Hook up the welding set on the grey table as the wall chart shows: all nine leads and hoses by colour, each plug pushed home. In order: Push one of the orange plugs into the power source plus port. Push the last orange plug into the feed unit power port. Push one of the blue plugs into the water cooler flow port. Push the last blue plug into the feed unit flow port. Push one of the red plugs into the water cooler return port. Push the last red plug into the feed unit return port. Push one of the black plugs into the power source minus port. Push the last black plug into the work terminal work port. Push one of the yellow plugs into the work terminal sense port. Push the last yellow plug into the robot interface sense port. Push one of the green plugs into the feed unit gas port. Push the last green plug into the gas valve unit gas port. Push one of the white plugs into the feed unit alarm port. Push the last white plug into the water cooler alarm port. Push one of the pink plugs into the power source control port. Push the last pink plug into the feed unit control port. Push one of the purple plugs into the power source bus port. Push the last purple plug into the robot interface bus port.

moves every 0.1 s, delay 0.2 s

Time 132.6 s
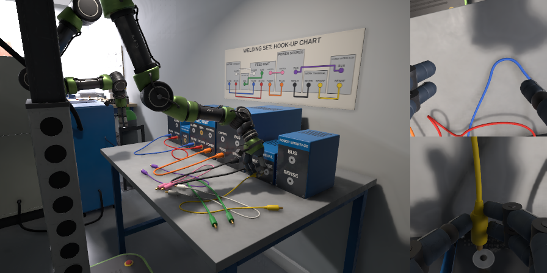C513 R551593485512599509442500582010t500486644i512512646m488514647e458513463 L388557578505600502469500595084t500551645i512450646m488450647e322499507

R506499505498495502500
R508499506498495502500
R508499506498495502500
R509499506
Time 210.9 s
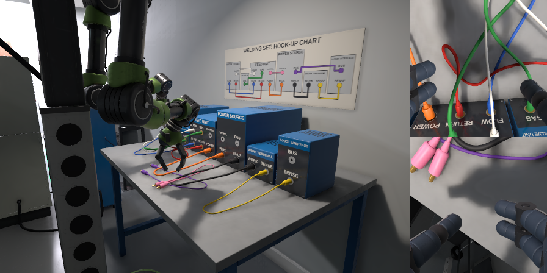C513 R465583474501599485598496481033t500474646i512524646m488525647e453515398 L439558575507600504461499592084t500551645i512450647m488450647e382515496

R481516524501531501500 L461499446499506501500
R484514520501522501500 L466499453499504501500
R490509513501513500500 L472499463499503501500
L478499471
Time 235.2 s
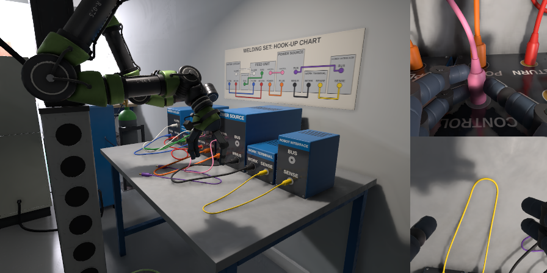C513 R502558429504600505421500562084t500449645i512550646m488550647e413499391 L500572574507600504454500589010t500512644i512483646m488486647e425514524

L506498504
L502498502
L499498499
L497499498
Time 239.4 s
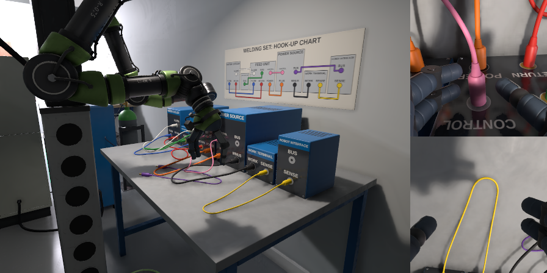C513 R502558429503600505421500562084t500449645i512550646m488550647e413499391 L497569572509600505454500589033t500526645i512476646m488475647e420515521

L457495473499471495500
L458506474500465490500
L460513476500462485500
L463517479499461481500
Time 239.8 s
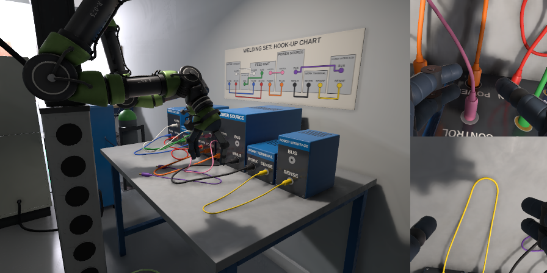C513 R502558429503600505421500562084t500449645i512550646m488550647e413499391 L484566563513599507430504571033t500526645i512476646m488475647e408518516

L466517481497460481500
L470516483496460481500
L474514485494459484500
L476513486492460486500
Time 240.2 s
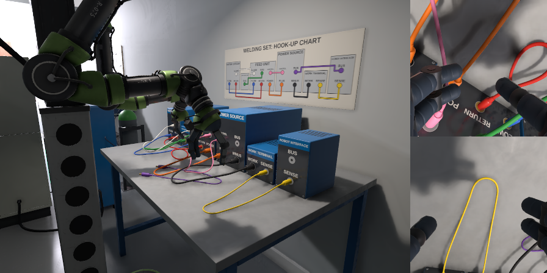C513 R502558429503600505421500562084t500449645i512550646m488550647e413499391 L472572556530594516408524531033t500526645i512475646m488475647e392518510

L478512487491460489500
L479511488490461491500
L480511488490461493500
L480512488490461495500
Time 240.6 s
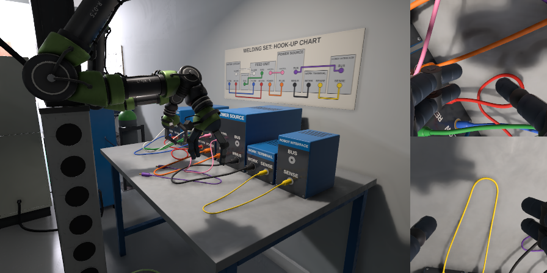C513 R502558429503600505421500562084t500449645i512550646m488550647e413499391 L465576551535591523409539483033t500526645i512475646m488475647e383517505

L480512487489461497500
L479513487488461499500
L477514486488460502500
L475515485488460505500
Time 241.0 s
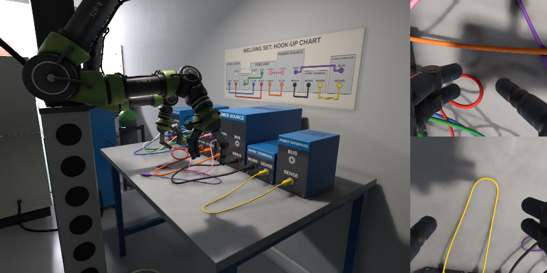C513 R502558429504600505421500562084t500449645i512550646m488550647e413499391 L457580547527593526430538439033t500526645i512475646m488475647e379516502

L474516484489462508500
L474517484489466510500
L477516485491474510500
L480514488493482508500
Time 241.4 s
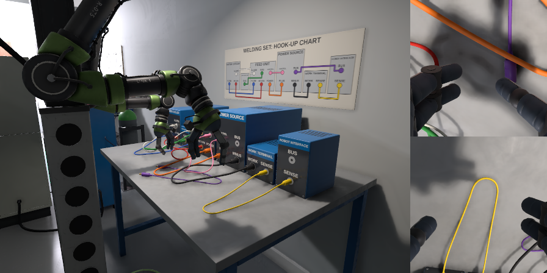C513 R502558429504600505421500562084t500449645i512550646m488550647e413499391 L448586541508597522464523410033t500526645i512475646m488475647e378515499

L487510492496490505500
L493505496
hold
hold
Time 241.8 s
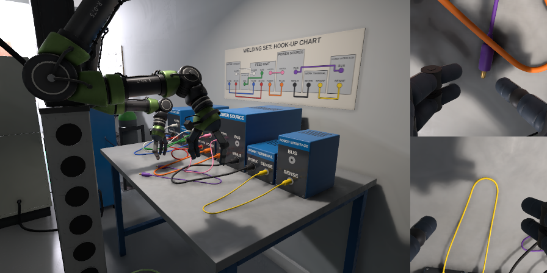C513 R502558429504600505421500562084t500449645i512550646m488550647e413499391 L443590538498599516478515404033t500526645i512475646m488475647e378515498

hold
L495509503496502505500t500498500i500502500m500503500
L491517505493503509500t500496499i500503499m500504499
L491524506492503510500t500498500i500502500m500502500
L493527505494502508500t500495499i500504499m500504499
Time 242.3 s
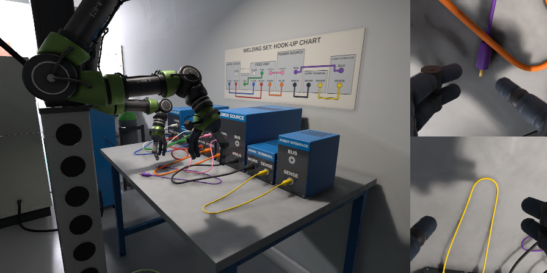C513 R502558429504600505421500562084t500449645i512550646m488550647e413499391 L442592538495599514476512404032t500525645i512476646m488476647e381516500

L496527503497502505500t500501501i500499501m500500501
L499523501499501502500t500496499i500503499m500504499
L503515498t500502501i500499501m500499501
L508507497m500499500
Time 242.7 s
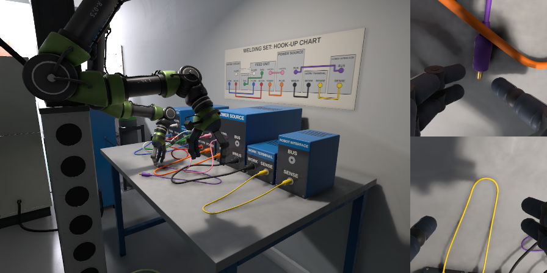C513 R502558429503600505421500562084t500449645i512550646m488550647e413499391 L439601540486599507473503404026t500522645i512478646m488478646e387517503

L512502496
L514500496
L514501496
L512501497t500501500i500499500
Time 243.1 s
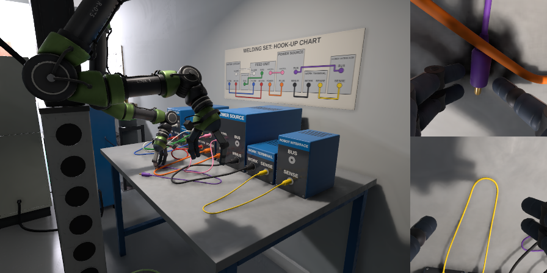C513 R502558429504600505421500562084t500449645i512550646m488550647e413499391 L442603539486599507473503404028t500523645i512478647m488478647e389517506

L508501498
hold
hold
hold
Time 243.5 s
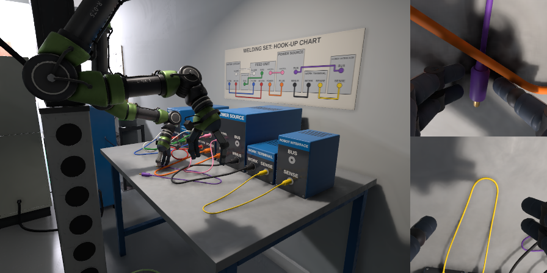C513 R502558429503600505421500562084t500449645i512550646m488550647e413499391 L446604538486599507473503404028t500523645i512478646m488478647e390518507

Lt500497500i500503500m500504500
Lt500496500i500504500m500505500
Lt500496500
Lt500496500i500504500m500505500
Lt500496500i500504500m500505500
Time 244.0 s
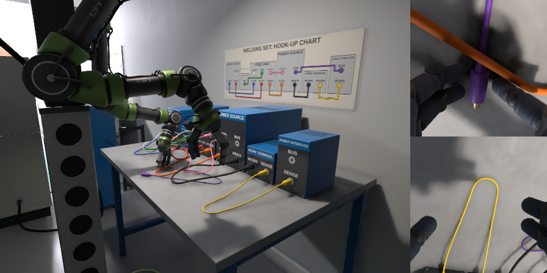C513 R502558429504600505421500562084t500449645i512550646m488550647e413499391 L446604538487599507473503404023t500521645i512480646m488481647e391518507

Lt500496500i500504500m500505500
Lt500496500i500504500m500505500
Lt500501500i500504500m500500499
Lt500499500i500499500m500501499
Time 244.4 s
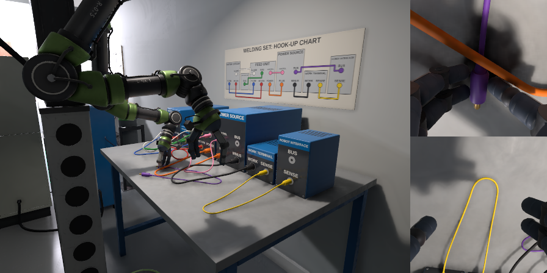C513 R502558429504600505421500562084t500449645i512550646m488550647e413499391 L446603538487599507473503404015t500517645i512483646m488485647e391518507

Lt500490496i500507498m500509497
Lt500479491i500514495m500517494
Lt500473486i500520491m500522490
Lt500475487i500520491
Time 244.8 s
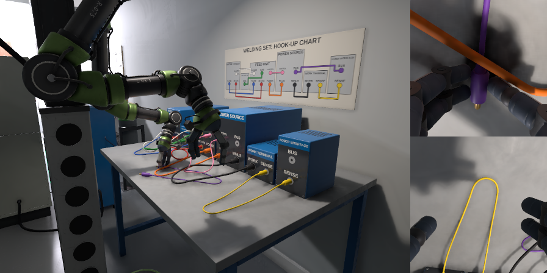C513 R502558429503600505421500562084t500449645i512550646m488550647e413499391 L446604538487599507473503404013t500516645i512484646m488486646e391518507

Lm500522490
Li500520491
hold
hold
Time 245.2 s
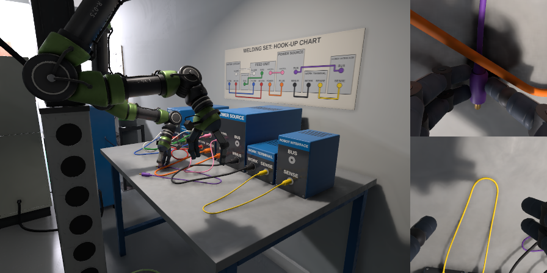C513 R502558429503600505421500562084t500449645i512550646m488550647e413499391 L446604538487599507473503404011t500514644i512485646m488487646e390518507

L488498502
L476496503500499499500
L465492498501498498500
L461489489501497498500
L463488475500495499500
L469488464499492500500
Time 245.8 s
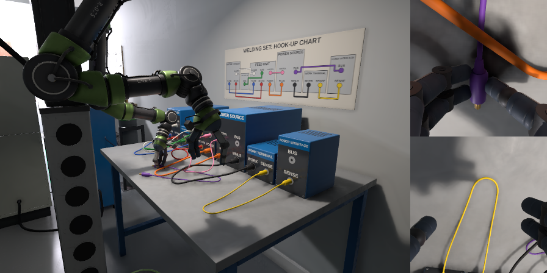C513 R502558429503600505421500562084t500449645i512550646m488550647e413499391 L438602538488599507474504403011t500514644i512485646m488487646e383516500

L477490456499488501500
L484493452499485501500
L491496450499482500500
L496497449499480500500
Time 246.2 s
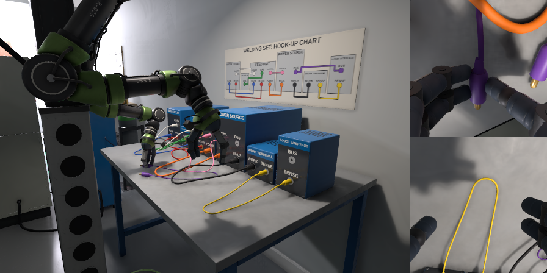C513 R502558429504600505421500562084t500449645i512550646m488550647e413499391 L428598525487599506485504401011t500514644i512485646m488487646e370511493

L502498449499479500500
L508498449499480499500
L515499450499480499500
L520499452499480499500
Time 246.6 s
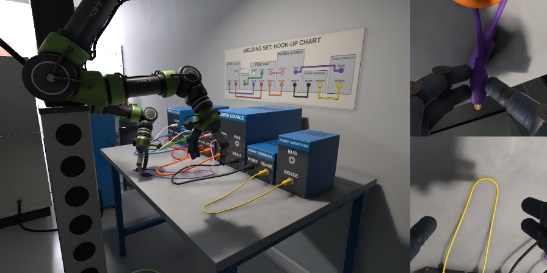C513 R502558429504600505421500562084t500449645i512550646m488550647e413499391 L427597507486599503508504400011t500514644i512485646m488487646e357508501

L522500456499482499500
L520500461499484499500
L517500467499487499500
L513500474499490499500
